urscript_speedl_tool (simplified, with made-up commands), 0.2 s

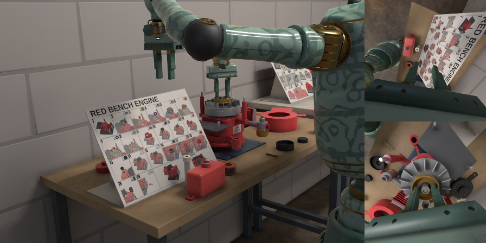R 142 293 1572, 0 100 -1, -98 0 -19, 29. L -57 152 1198, 0 100 1, -80 0 60, 34. Base. Camera 1263, -1 24 97, 100 5 0

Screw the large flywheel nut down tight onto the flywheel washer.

right: speedl(in_tool([-0.003, -0.002, -0.002, -0.02, -0.01, -1.99]), a=5)
right: rq_move(188)
left: speedl(in_tool([0.000, 0.000, 0.000, 0.00, 0.00, 0.00]), a=5)
left: rq_move(175)
set_base([0.000, 0.000, 0.00])
